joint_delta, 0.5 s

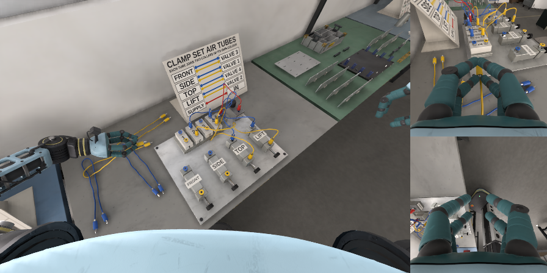R joints 103 75 -98 66 -83 101 -43, 443 -545 287, -8 12 -99, -83 -56 0, 25, tips 19 -20 131, 19 21 131, -19 20 131, -19 -21 131. L joints -14 76 -19 97 -25 47 160, 422 284 133, 38 -83 -40, -91 -41 -1, 0, tips 19 3 132, 19 -7 133, -19 -5 132, -19 11 132. Torso joints 810. Base. Head 2 57. Camera 121 2 656, 54 1 -84, 3 -100 0

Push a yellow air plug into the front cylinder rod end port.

R500500500500500500500499i500500500r500500500 L823462318470270735632500t500484492i500526485m500521488r500476488 B500500500
